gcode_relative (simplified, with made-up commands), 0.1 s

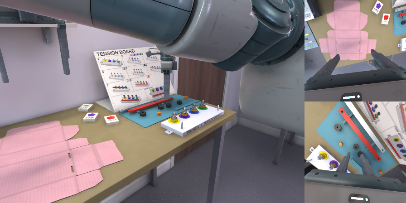R 578 -58 76, -1 0 -100, 71 -70 0, 41. L 471 474 270, 0 0 -100, 0 -100 0, 128. Base. Camera -106 539 380, 75 -56 -35, -60 -80 0

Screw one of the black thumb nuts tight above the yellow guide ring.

T1 G91 G1 X2.0 Y1.1 Z-8.1 A0.1 B0.0 C2.7 S40.7
